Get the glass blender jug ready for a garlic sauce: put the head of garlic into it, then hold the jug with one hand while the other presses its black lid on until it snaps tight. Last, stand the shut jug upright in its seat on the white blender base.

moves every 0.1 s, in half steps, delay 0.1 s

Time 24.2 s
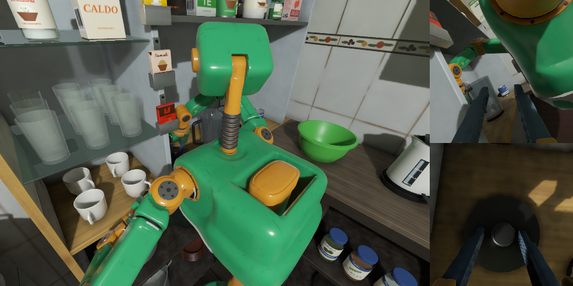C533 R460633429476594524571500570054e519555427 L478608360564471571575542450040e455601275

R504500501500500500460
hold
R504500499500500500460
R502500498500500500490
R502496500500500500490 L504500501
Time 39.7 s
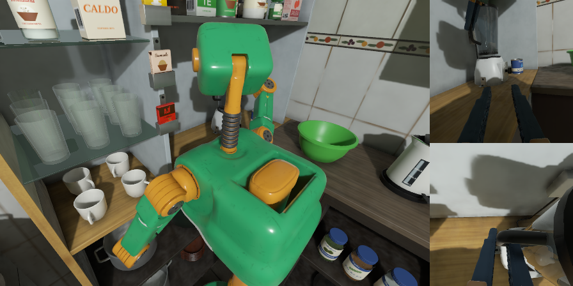C533 R501578490469582549580495560014e551556433 L502618415538493592593501462031e450633319

R503510492
R501510492
R501508494
hold
hold
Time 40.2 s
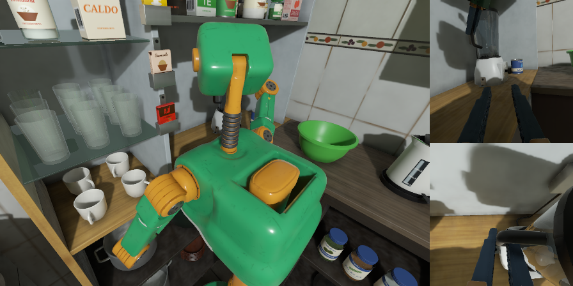C533 R501581490470582549580493559014e554559434 L502618415538493592593501462031e450633319

R503498496500500498500
hold
hold
R501496494
hold
hold
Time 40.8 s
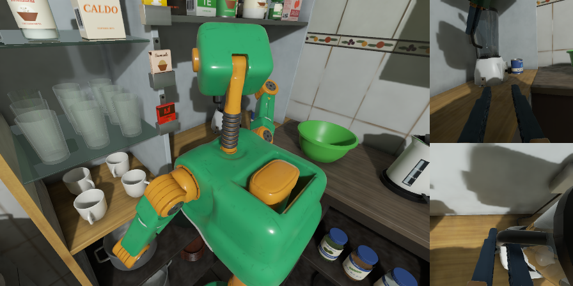C533 R501581490470582549580494560014e553559434 L502618415538493592593501462031e450633319

hold
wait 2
R501494494
hold
R501498494500500500520
hold
